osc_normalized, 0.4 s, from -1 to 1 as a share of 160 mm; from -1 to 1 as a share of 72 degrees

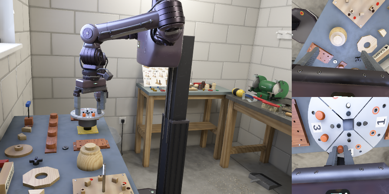R 356 3 121, 0 0 -100, 1 -100 0, 16. L 440 381 252, 0 0 -100, 84 54 0, 110. Base. Camera 538 1333 552, -31 -92 -25, -95 30 7

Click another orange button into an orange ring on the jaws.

[-0.002, -0.002, 0.007, -0.002, -0.001, 0.000, 0.50, -0.002, -0.001, 0.001, 0.000, 0.000, 0.000, -1.00, 0.000, 0.000, 0.000]
